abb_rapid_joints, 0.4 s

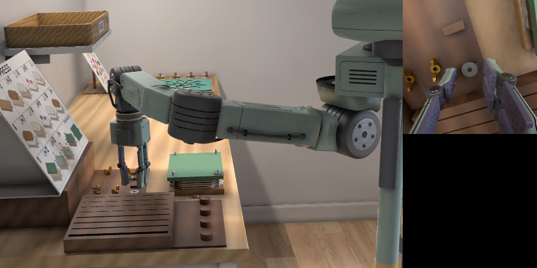R joints -57 102 88 98 77 91 41, 739 61 47, -1 0 -100, -99 -13 1, 35. Torso joints 591. Base. Camera -134 1379 587, 44 -86 -27, -89 -45 -3
MoveAbsJ [-56.7,102.0,87.5,98.1,77.5,90.9,40.9], vmax, fine, tool0;
g_MoveTo 35.1;
Set_torso [590.5];
Set_base [0.0,0.0,0.0];

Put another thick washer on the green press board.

MoveAbsJ [-56.9,100.6,89.1,99.1,79.1,89.3,40.5], vmax, fine, tool0;
Set_base [-0.1,0.1,0.0];
